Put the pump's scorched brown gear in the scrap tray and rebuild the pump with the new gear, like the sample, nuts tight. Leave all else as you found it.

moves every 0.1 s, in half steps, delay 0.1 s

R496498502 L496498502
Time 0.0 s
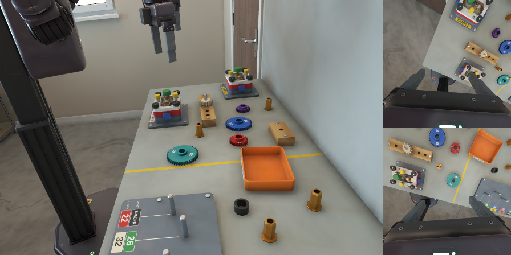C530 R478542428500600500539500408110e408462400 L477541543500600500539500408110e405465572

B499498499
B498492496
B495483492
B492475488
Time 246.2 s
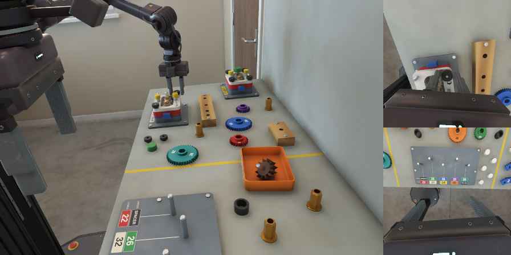C530 R455542318500600500514500401110e380462307 L476599504500600500598500481036e412499529

L498480501
L497462499499494498500
L490452485499464498500
L480454463500432500500
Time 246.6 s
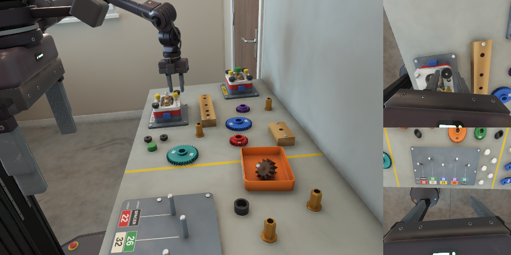C530 R455542318500600500514500401110e380462307 L476594503501600500599499486036e410497530

L469470433501414502500
L460490408500406500503
L455498397500404500500
L454500395498404501500e532510474
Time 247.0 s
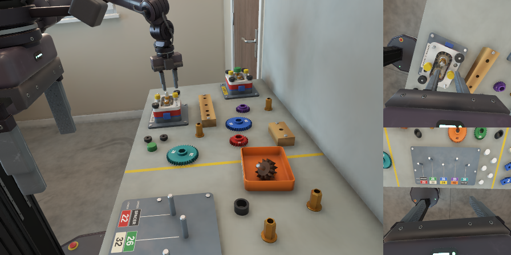C530 R455542318500600500514500401110e380462307 L469589487501600501587499550036e413498528

L455500397498404501500e534506471
L455500402500404500500e539508463
L458502403500404500500e542514460
L458510404499404498500e544520454
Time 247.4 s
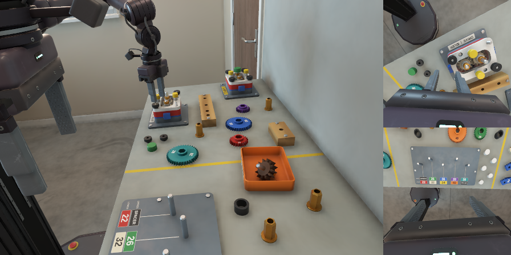C530 R455542317500600500514500401110e380462307 L460589464500600501532499595039e421500521

L459524411499404498500e543508445
L467550429498404501500e540488438
L477570453498404501500e533496446
L489568479499406498500e523526470
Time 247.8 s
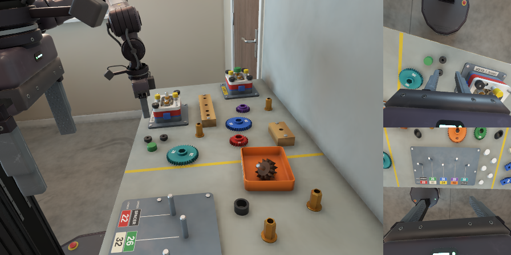C530 R455542317500600500514500401110e380462307 L452599445500600501452499588039e430501508

L494554494499418498500e512540489
L496528502498454501500
L498508501498486501500
L498498501499498498500
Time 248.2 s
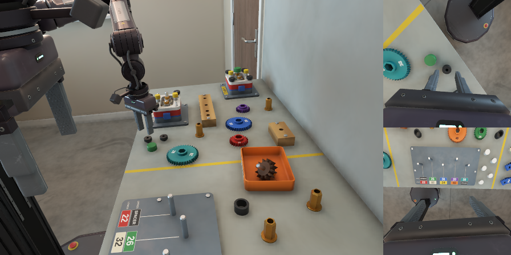C530 R455542318500600500514500401110e380462308 L452607444499600500423499564039e431506507

hold
hold
hold
hold
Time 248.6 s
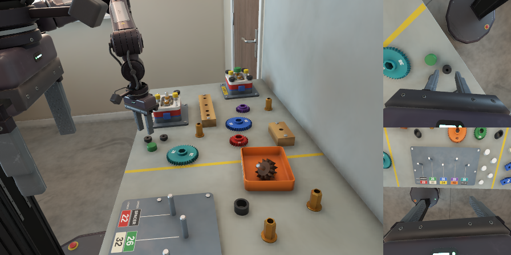C530 R455542317500600500514500401110e380462307 L451607444500600500423500564039e431506508

hold
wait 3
L499520503
L499538503
L497538504
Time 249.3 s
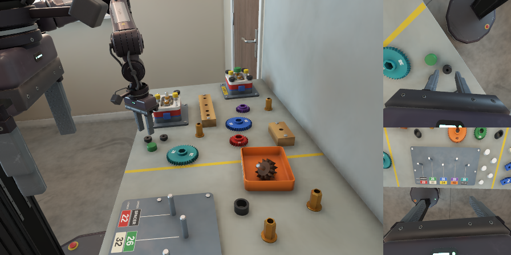C530 R455542317500600500514500401110e380462307 L452611444500600500423500564039e432509507

L496530502
L498520501
L498512501
L498506501
